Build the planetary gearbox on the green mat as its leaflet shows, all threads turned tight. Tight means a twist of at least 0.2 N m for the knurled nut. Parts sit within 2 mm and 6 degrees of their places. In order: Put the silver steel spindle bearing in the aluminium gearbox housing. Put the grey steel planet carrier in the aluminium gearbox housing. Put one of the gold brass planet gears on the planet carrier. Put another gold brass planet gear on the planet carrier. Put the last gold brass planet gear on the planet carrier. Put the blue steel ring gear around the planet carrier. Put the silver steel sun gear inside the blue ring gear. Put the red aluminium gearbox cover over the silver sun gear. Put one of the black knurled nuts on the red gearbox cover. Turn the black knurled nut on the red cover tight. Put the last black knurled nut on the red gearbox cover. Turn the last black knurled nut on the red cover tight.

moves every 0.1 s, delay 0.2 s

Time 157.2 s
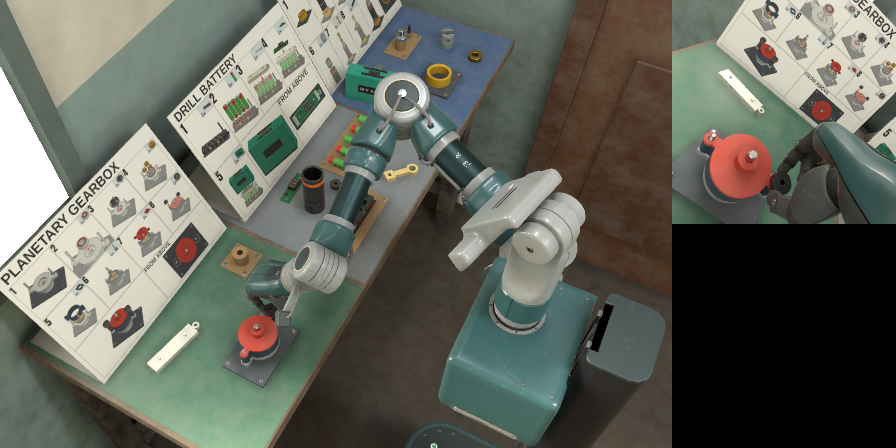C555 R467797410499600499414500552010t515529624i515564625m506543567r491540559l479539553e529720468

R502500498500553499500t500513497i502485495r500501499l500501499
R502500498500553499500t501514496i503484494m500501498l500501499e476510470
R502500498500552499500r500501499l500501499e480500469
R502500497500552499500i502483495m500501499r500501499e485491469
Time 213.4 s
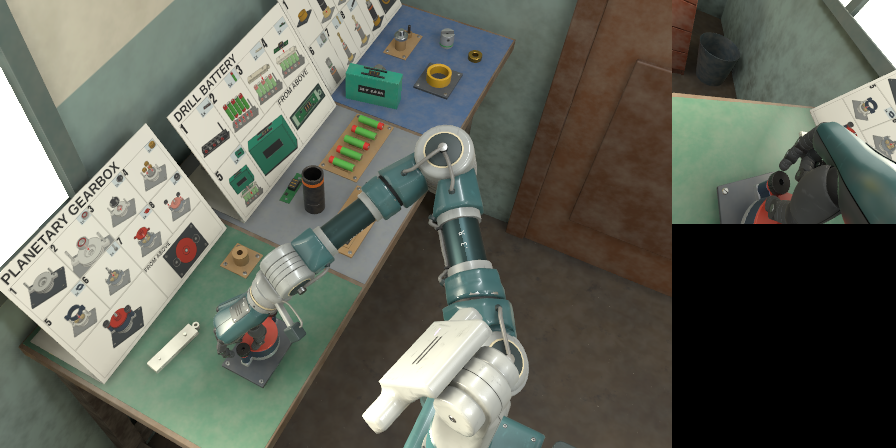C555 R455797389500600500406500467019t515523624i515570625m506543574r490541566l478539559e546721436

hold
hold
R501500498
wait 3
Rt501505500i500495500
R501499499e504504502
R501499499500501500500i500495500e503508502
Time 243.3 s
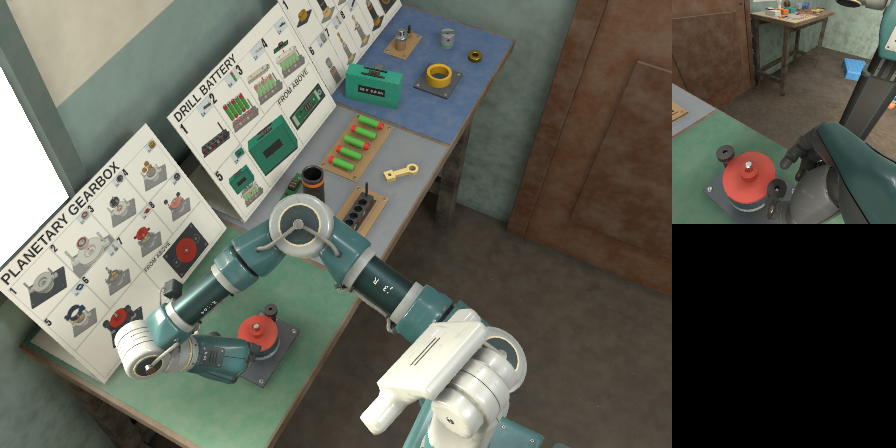C555 R455790388512587548597500476021t515522624i515572625m506543573r490540563l478539557e489719403

R501478500487496503500r500500502e515488510
R501479500487495502500e514488508
R501481501489496502500e512486504
R501485500491497502500e509490504
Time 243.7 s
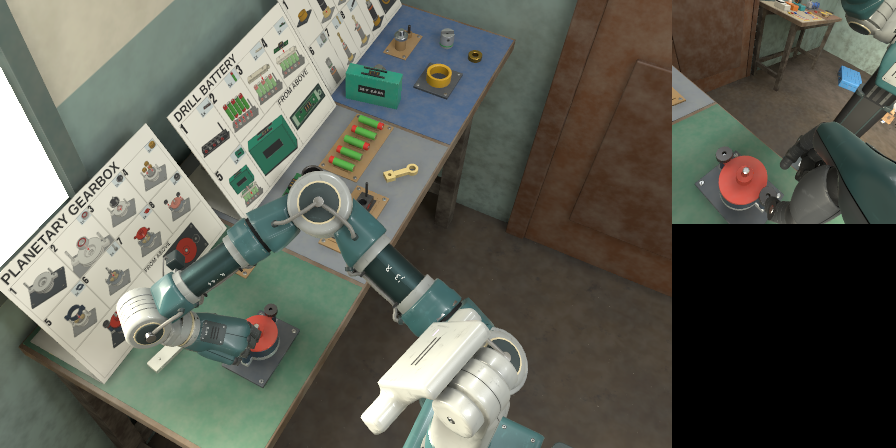C555 R455781388506595531598500482021t515522624i515572625m506544574r490540565l478539559e496711408

R501491499
hold
R500500498500500500500
hold
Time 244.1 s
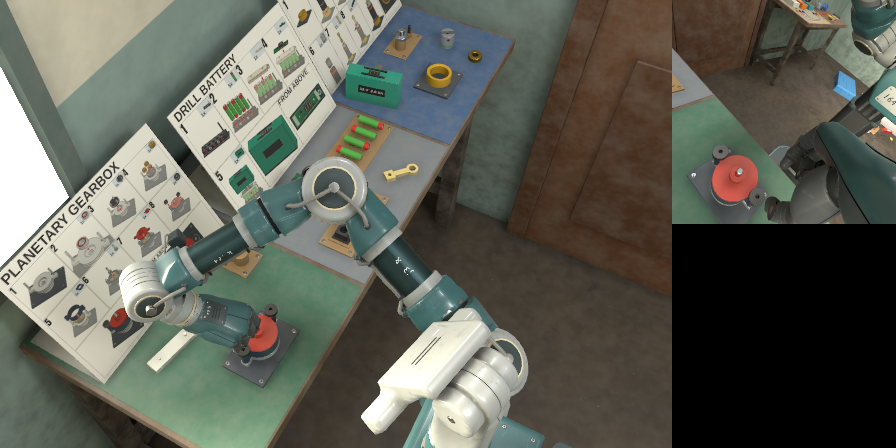C555 R455775389502598518599500487021t515522624i515572625m506544574r490540566l478539559e500707409

hold
R501499499
hold
R501499499
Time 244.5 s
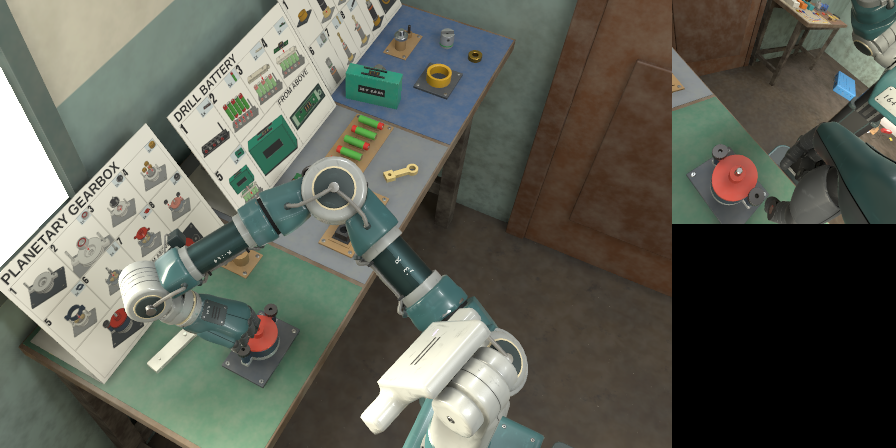C555 R455775388502598518599500487021t515522624i515572625m506544574r490540566l478539559e500707409

R501499499
hold
hold
hold
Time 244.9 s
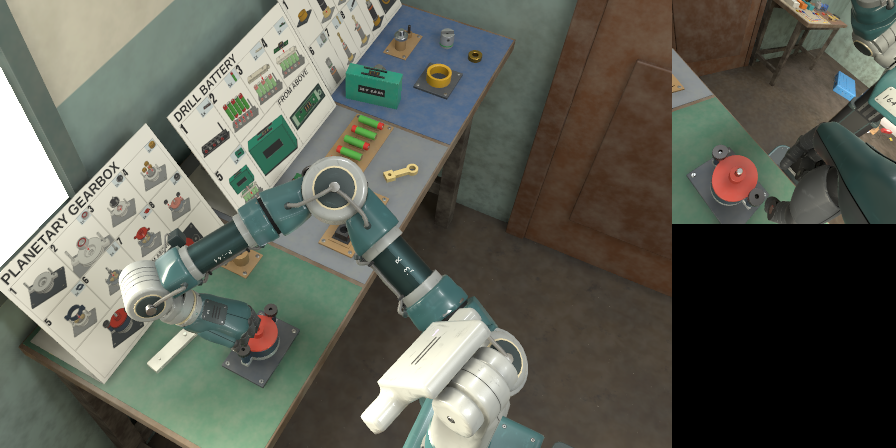C555 R455775389502598518599500487021t515522624i515572625m506544574r490540566l478539559e500707410

done
